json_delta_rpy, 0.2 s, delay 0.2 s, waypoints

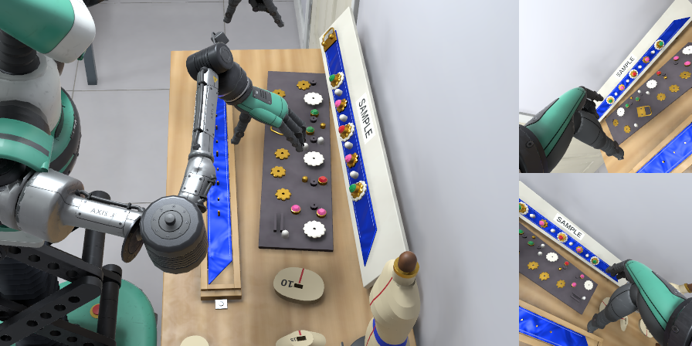R 494 0 255, 0 0 -100, 100 0 0, 96, tips 15 -12 123, 21 106 124, 4 106 125, -13 107 122, -28 104 102. L 487 352 277, 7 8 -99, -97 22 -5, 72, tips 15 12 123, 15 -106 124, 6 -44 74, -10 -40 66, -21 -39 60. Base. Camera 394 -1116 1305, 6 70 -71, 100 -6 2

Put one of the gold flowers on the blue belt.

{"right": {"position": {"x": 0.0, "y": 0.0, "z": -0.1}}, "left": {"position": {"x": 11.5, "y": -21.3, "z": -11.6}, "rotation": {"roll": 1.1, "pitch": -0.4, "yaw": -1.5}, "grip": 0.74, "thumb": {"thumb_x": -0.1, "thumb_y": -0.3, "thumb_z": 0.1}, "index": {"index_x": -0.1, "index_y": -0.1, "index_z": 0.2}, "middle": {"middle_x": -0.3, "middle_y": -0.1, "middle_z": 1.4}, "ring": {"ring_x": -0.3, "ring_y": 0.3, "ring_z": 0.7}, "little": {"little_x": -0.1, "little_y": 0.1, "little_z": 0.3}}, "base": {"forward": 0.3, "left": 0.5, "turn_left": 0.0}}
